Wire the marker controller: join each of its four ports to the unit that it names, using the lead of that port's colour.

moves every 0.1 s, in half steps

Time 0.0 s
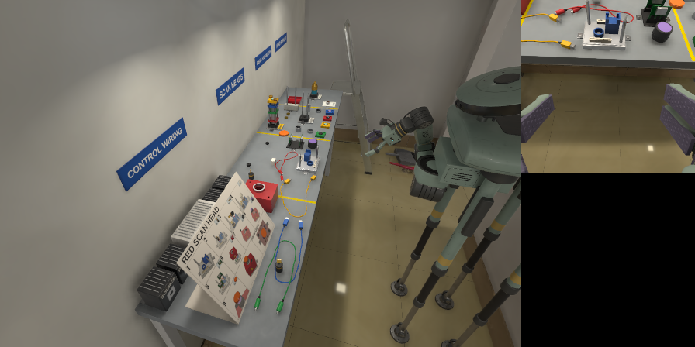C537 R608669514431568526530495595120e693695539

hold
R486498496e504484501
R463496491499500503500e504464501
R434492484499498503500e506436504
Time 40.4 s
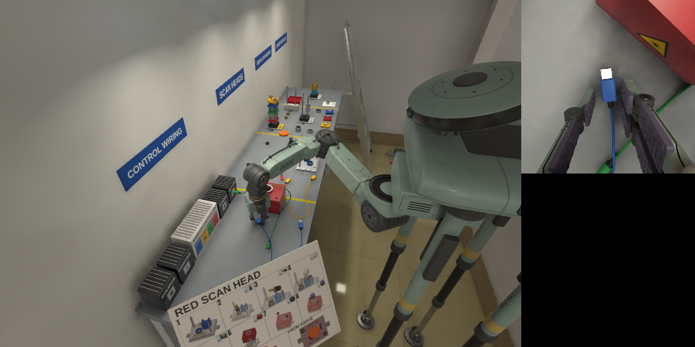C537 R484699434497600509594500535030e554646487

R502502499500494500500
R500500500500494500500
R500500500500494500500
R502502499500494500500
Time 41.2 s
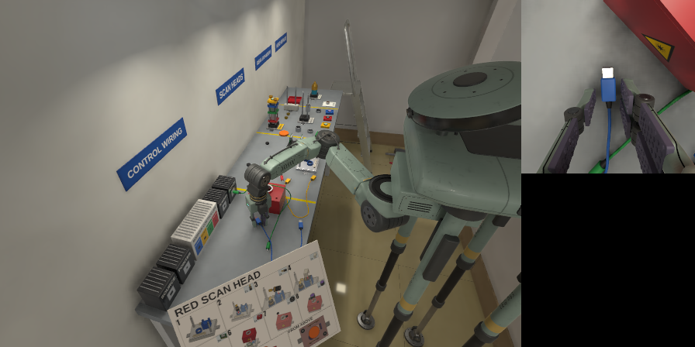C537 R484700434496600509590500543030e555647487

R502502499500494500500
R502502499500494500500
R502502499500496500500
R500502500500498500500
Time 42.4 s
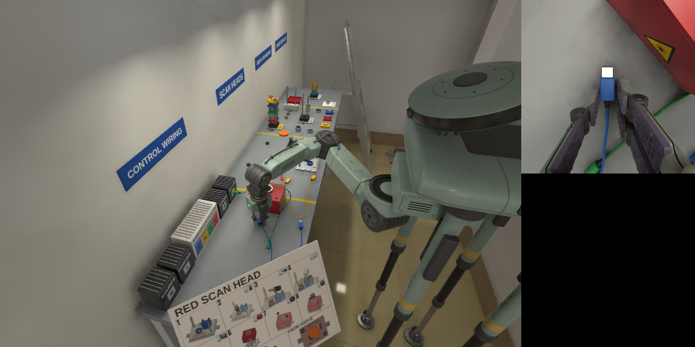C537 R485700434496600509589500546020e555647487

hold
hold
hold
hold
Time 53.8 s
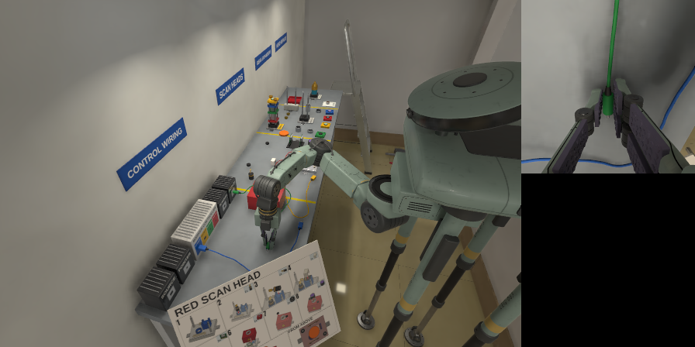C537 R493700408498600491598500478012e548654485

R500450500e501468497
R498420507502500508500e507454496
R497402516507502515500e516448499
R495392529513504527500e532438500
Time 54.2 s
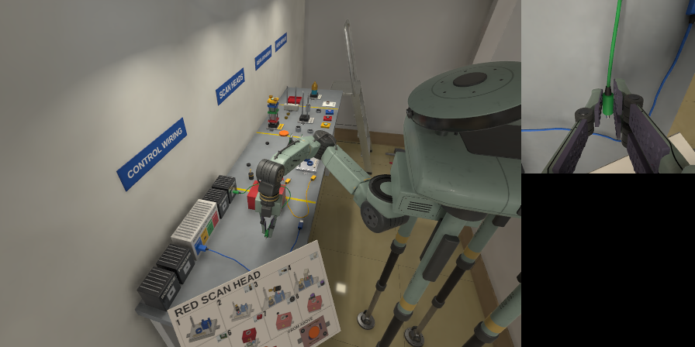C537 R493682410490599495597508478012e550645485

R492388539519506538500e547434503
R489388544521506544500e557440507
R488388546521508546500e556448505
R484390541518508542500e549454501
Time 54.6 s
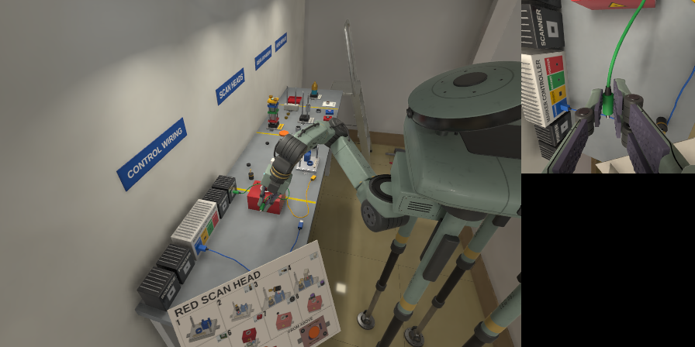C537 R491657420459591510588542477012e560633485

R476388537515508539500e539458496
R468388531512508536500e527462491
R463390527507510534500e515464487
R456390521504510530500e505464484
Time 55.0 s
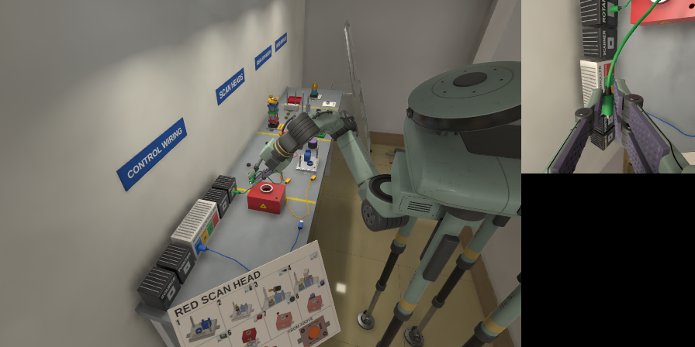C537 R484633426439577519573564475012e567624484

R452392516503510528500e498464480
R450390514500508527500e493464477
R449392512498508526500e490464476
R451404504490514527500e467480477
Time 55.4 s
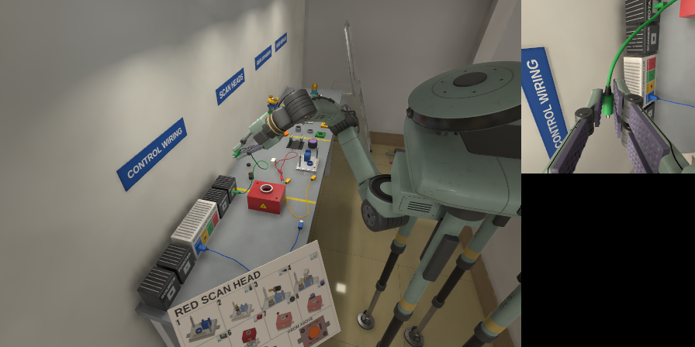C537 R473610429427564523557576470012e565616479

R460430492480522523500e453494480
R486500475472526511500e461506490
R515568461464528499500e475518500
R530604457463528489500e482526508
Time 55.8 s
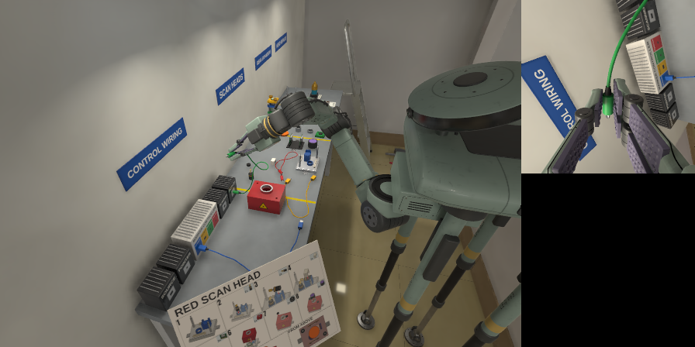C537 R472614423428565523544569443012e557617476

R534608457465526484500e481524506
R536610457469526483500e480522504
R535610459469528483500e480524504
R528610463468530481500e476526504
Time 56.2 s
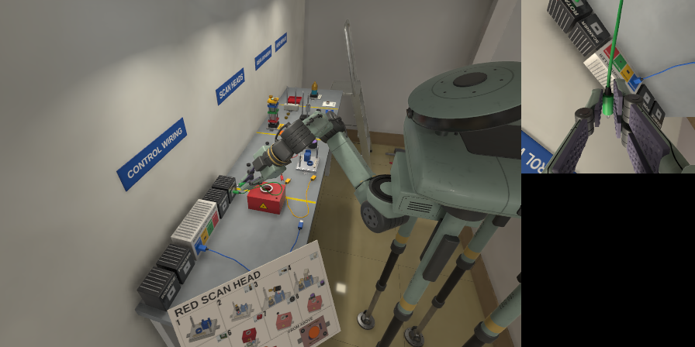C537 R479634415438576520538552423012e553622477

R519614467466534480500e482518502
R499612477466538480500e480518498
R481612487465544478500e470530499
R461608498467546475500e459542497
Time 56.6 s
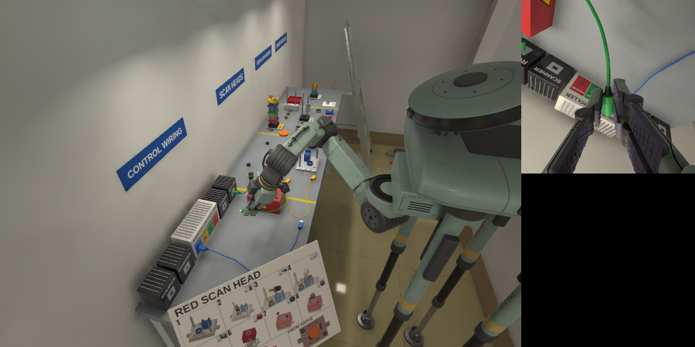C537 R478662410460590514516522404012e548627477

R446604507469548475500e454548494
R437594514475546476500
R428590519479546475500
R427576520482538478500
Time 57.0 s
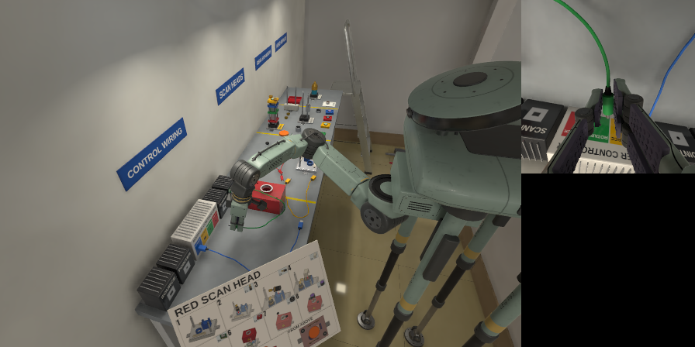C537 R464682413482598507484504401012e537637475

R429562521487532481500
R445542518492522488500e465522478
R460526513496512493500e477510482
R477510507499506498500
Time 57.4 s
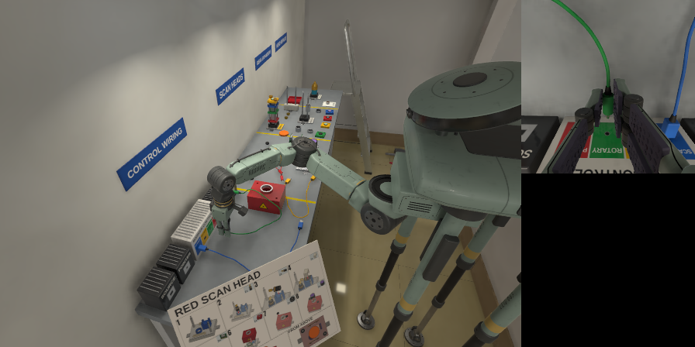C537 R453691416492600503470500405012e529643470

R492500502500502500500
hold
hold
R483502506500498500500
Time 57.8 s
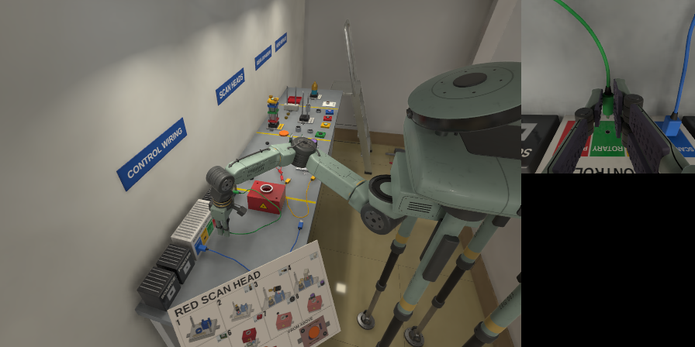C537 R453691416492600503470500405012e528643469

R468506511
R470506510500498500500
R477502507
R483498506
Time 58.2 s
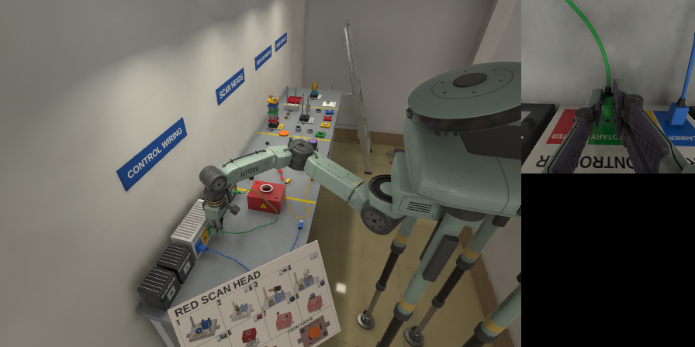C537 R447692418492600503471500404012e525645467

R487500504501500502500
R485500505501500504500
R481500506
R475500508500500506500
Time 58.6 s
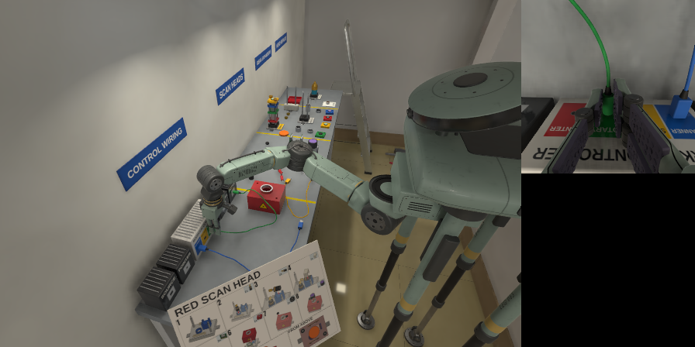C537 R444692419491600503471500404012e524645466

R473500509
R477500507
R477500507502500508500
hold
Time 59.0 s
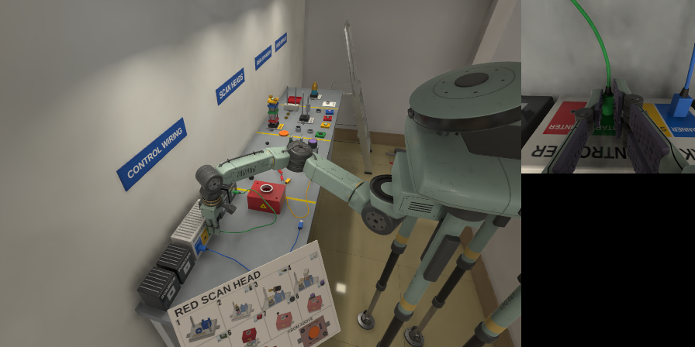C537 R444692419492600503471501404012e524646465

R479500507
R490500503500502506500e506492504
R500500500499502503500
R504498499
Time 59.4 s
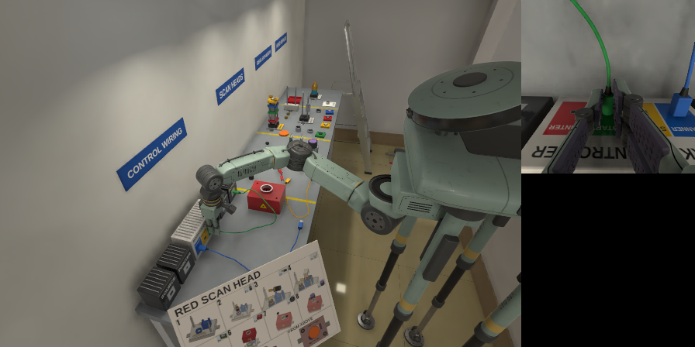C537 R444692419492600502471500404012e524645466

hold
hold
R494500502501500502500
R487500504501500504500
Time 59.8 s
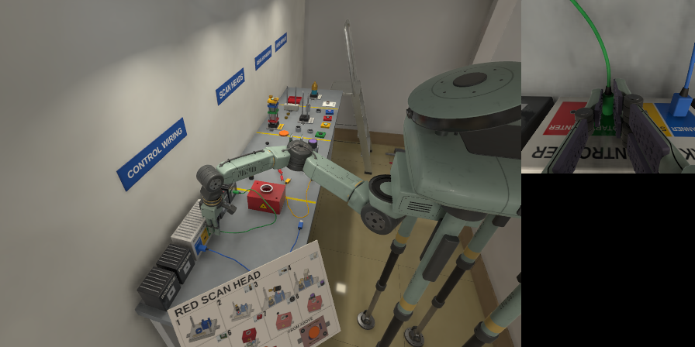C537 R444692419491600503471500404012e524645466

R479500507502500506500
R475502508502500508500
R473502509
hold
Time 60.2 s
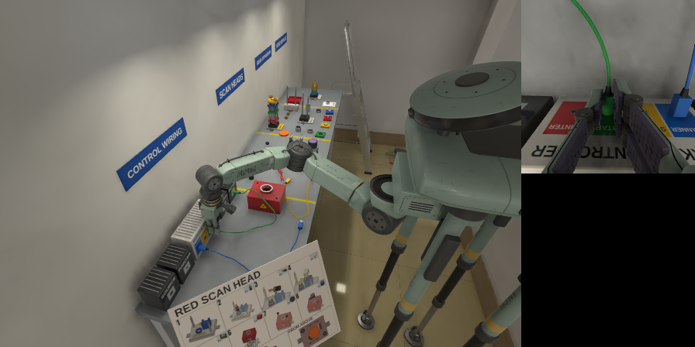C537 R444692419492600503472501404012e524645465

hold
R477502507
R489500504500502506500
R500500500499502503500
R504500499
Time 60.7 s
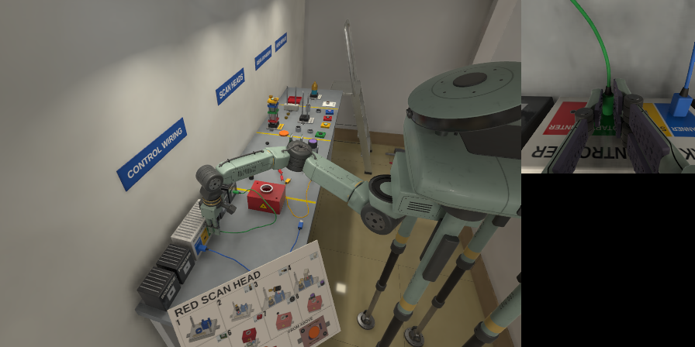C537 R444692419492600502471500404012e524645466

R502498499501500502500
R502498499
hold
R502498499500500500512
hold
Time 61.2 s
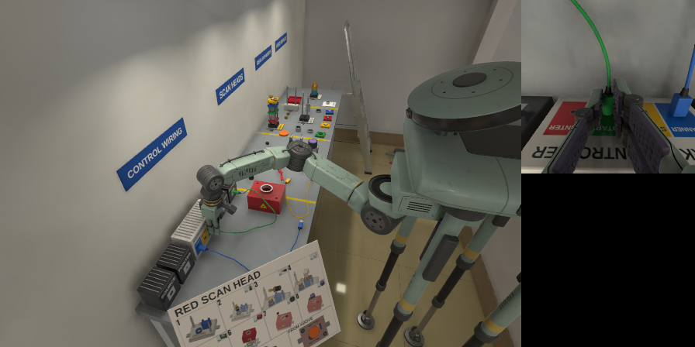C537 R444692419491600503471500404014e524645466

hold
hold
hold
hold
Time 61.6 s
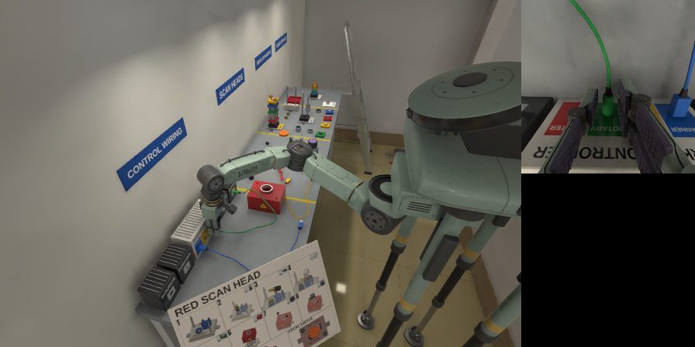C537 R444692419491600503471500404024e524645466

R510480497e504484501
R522460495501496502506e515474508
R544454498504484513500e540474531
R564462504510470524500e569480555
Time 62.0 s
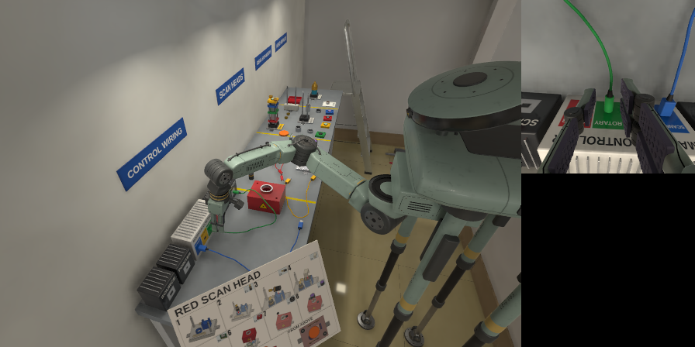C537 R451684418484599504479501402030e529641469

R576478507517460532500e586486564
R581488509523456537500
R583494511526454536500
R588494511530452532500
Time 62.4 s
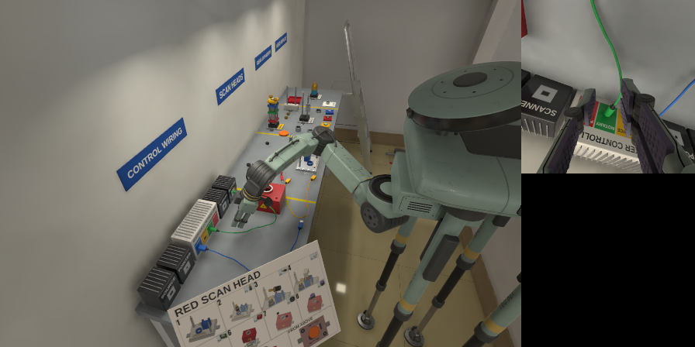C537 R468681420456589511509517402030e548639482

R594498511531450517500e596498542
R602502511532450500500e588492530
R601508511527450481500e567492518
R596512511522454463500
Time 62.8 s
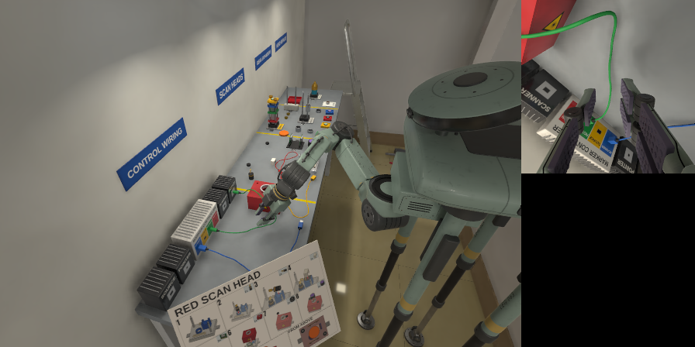C537 R490682423454588513544535418030e567639489

R592512510517456455500
R592512510514454451500
R592512510510452453500
R589512509508454453500e516504505
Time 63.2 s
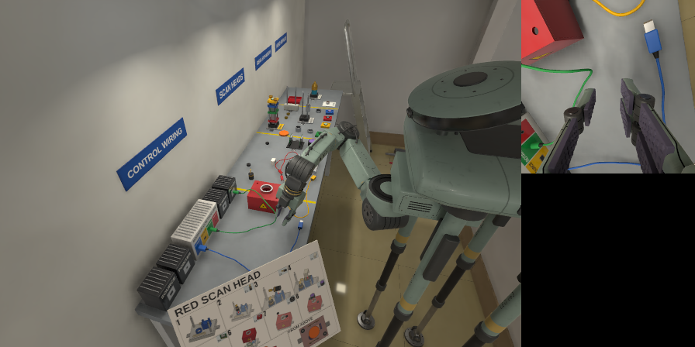C537 R510685425480597510578522442030e573640491

R585510508504456454500e525480498
R574510507500462460500e527478498
R552516506499474471500e513496502
R530522503499484484500e501510502
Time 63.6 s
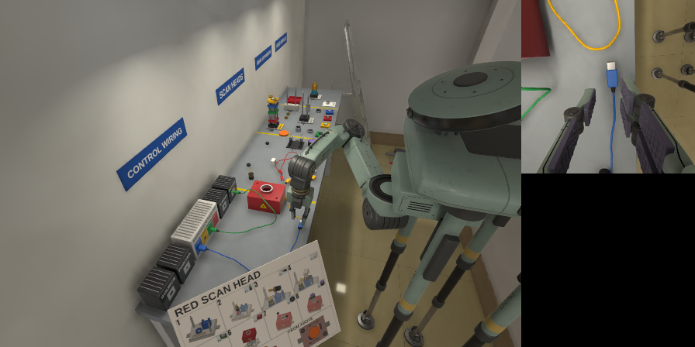C537 R523688426501600509593502463030e578638491

R513516500499494492500
R504506499
hold
R498500501
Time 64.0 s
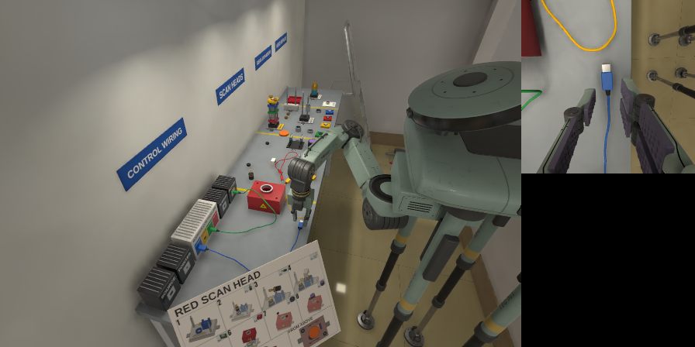C537 R524689426503600509594500465030e578639491

R498502501500498500500
R500516500500492500500
R500530500500488500500
R500536500500490500500
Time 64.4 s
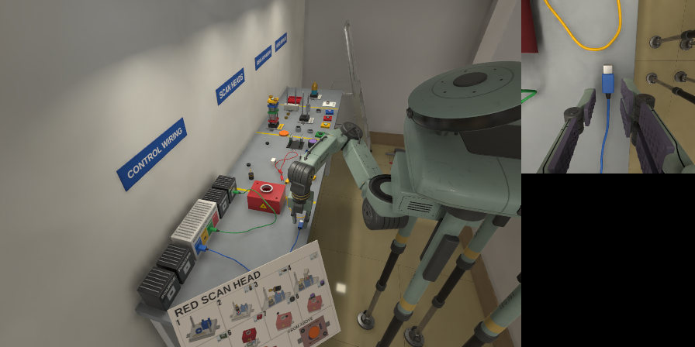C537 R524694426503600509595500470030e577641492

R500534500
R500530500500498500500
R500524500
R500514500
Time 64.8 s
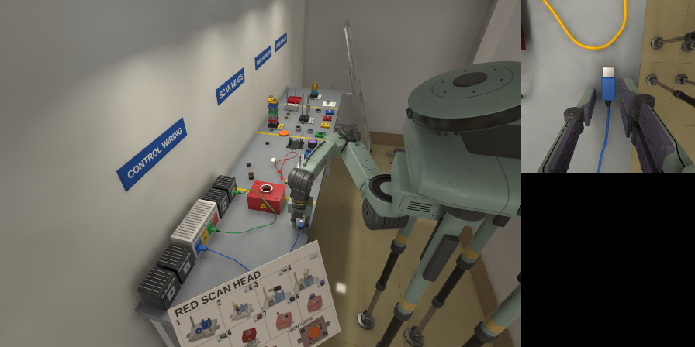C537 R524699426503600509596500472030e576645493

hold
hold
R500500500500500500469
hold
hold
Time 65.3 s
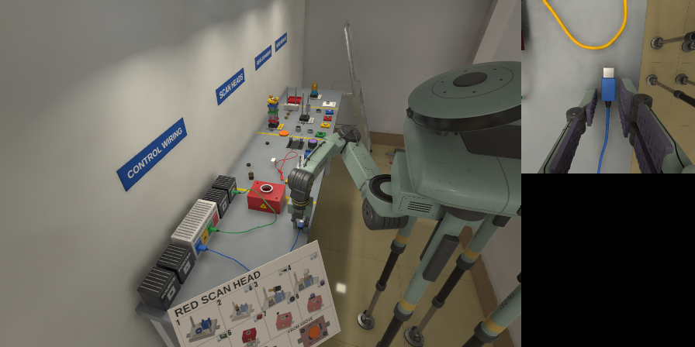C537 R524700426503600509596500472023e576645493

hold
hold
hold
hold
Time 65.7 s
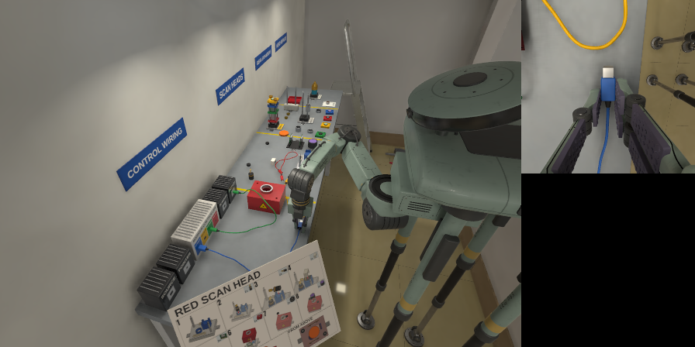C537 R524700426503600509596500472016e576645493

hold
hold
hold
R500476500
R499448496498500501500e504472494
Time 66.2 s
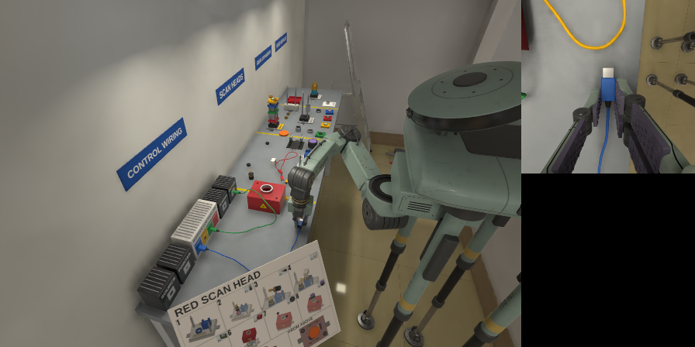C537 R524696426503600509596500472016e576644493

R496424482496498506500e501462491
R490408463491496511500e492464490
R484410438486494521500e482472489
R479416416480492528500e473478490
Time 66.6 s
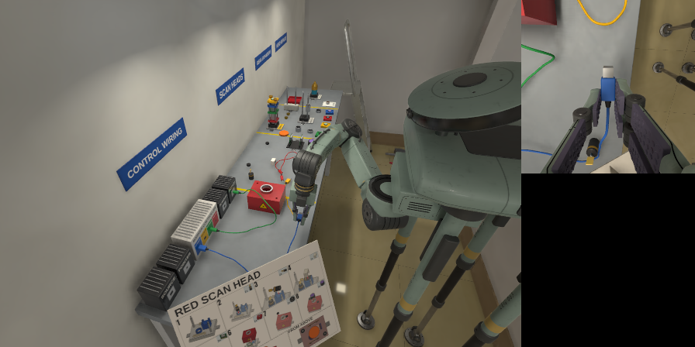C537 R521677416490600501596510475016e575637490

R475420409479488532500e467480488
R471420411480484534500e461482485
R465416413483480537500e458476480
R462414416488478540500e456470476
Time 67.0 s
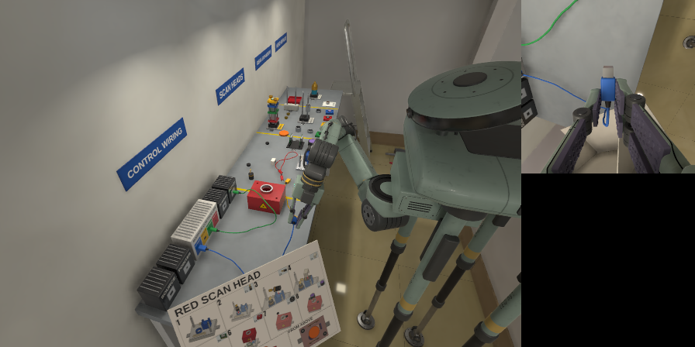C537 R516662400469594488594528483016e567631487

R459412419493476542500e458466474
R455412422495476544500e461464471
R447414435505474547500e458468469
R439420455516470549500e444488470
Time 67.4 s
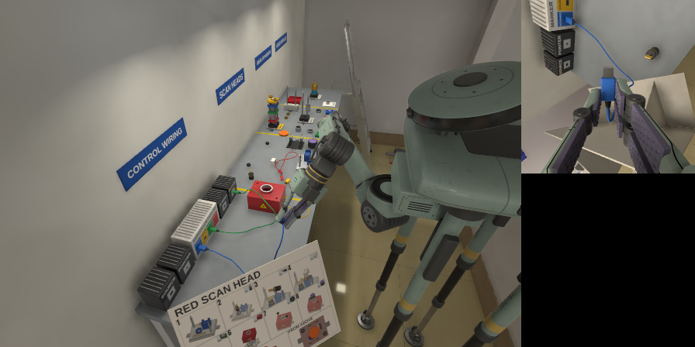C537 R505641383442578479580560502016e558623480

R430440491531470544500e455500479
R422462526545474540500
R421484555555478533500
R427500572559480525500
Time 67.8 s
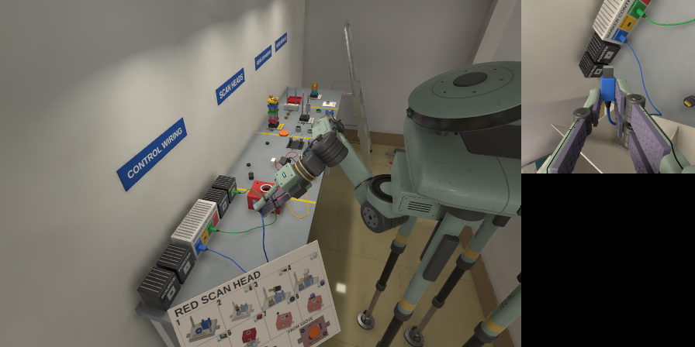C537 R489634389426566491558571539016e552623478

R431520590563480517500e532514521
R438536598563482511500e540518527
R453552602558482502500e544530532
R464568602551482496500e547538533
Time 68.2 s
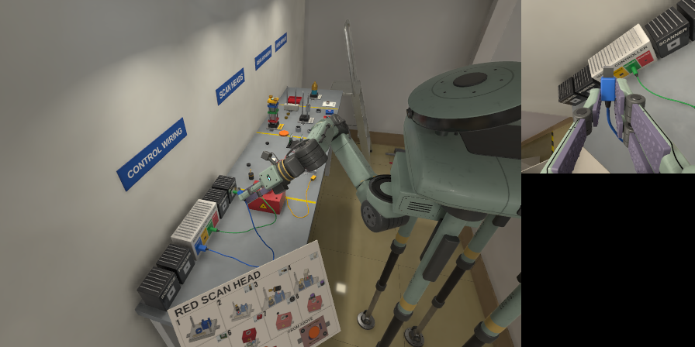C537 R477642409422562507547550573016e559627483

R472578602545484489500
R480580599542484486500
R482584592539484485500
R482588586535486484500e538532519
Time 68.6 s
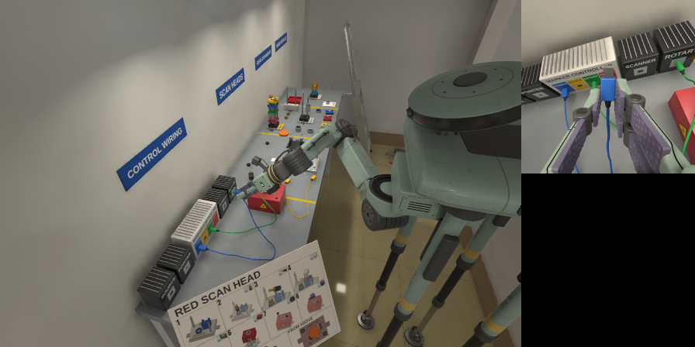C537 R472659429426565517540522589016e569636489

R482598580528486482500e532532515
R481602571522486482500e525534513
R481602557516488484500
R483596544510490486500
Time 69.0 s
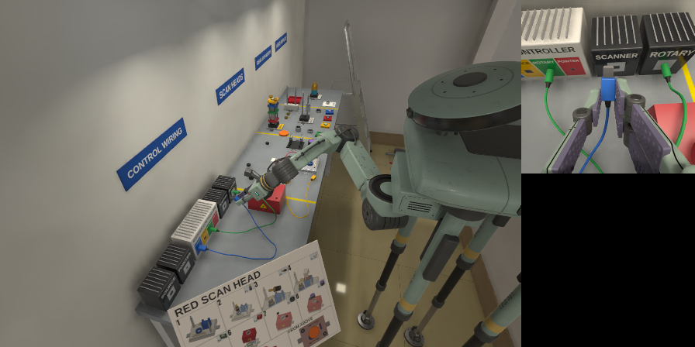C537 R468680443433571520532503595016e574644492

R488578529506494487500
R493550517501498491500
R496524508501498496500
R499508503
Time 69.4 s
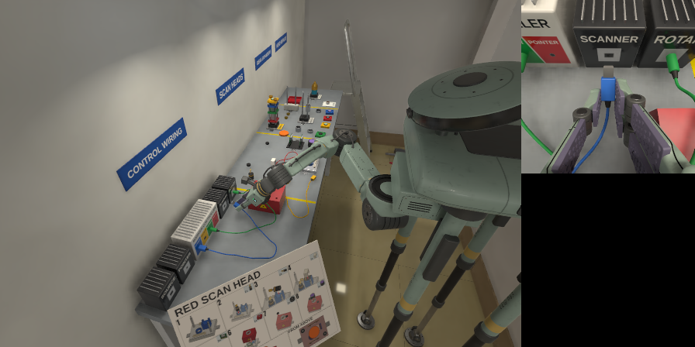C537 R466690446436574520530500595016e573648493

hold
hold
R498502501496500489500
R495504504492500475500
R491504505489500459500
